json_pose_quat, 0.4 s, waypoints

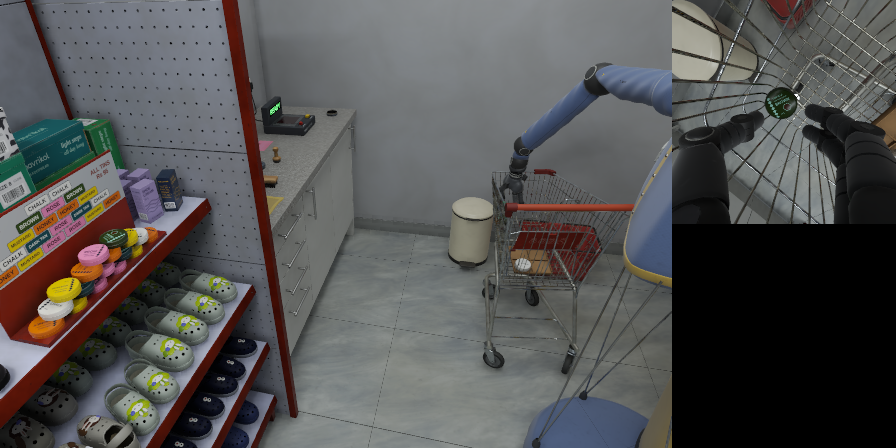R 670 -840 607, 10 -13 -99, -85 51 -15, 52, tips 0 -38 176, 15 37 179, -15 37 178. Base. Camera 225 1291 1803, 49 -69 -53, -83 -55 -5
{"arm": {"position": [0.670, -0.840, 0.607], "rotation": [0.013, -0.488, 0.869, -0.080], "gripper": 0.052, "thumb": [0.000, -0.038, 0.176], "index": [0.015, 0.037, 0.179], "middle": [-0.015, 0.037, 0.178]}, "base": [0.000, 0.000, 0.000]}

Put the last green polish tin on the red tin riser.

{"arm": {"position": [0.684, -0.850, 0.540], "rotation": [0.018, -0.488, 0.869, -0.083], "gripper": 0.053, "thumb": [0.000, -0.038, 0.177], "index": [0.015, 0.037, 0.178], "middle": [-0.015, 0.037, 0.179]}}
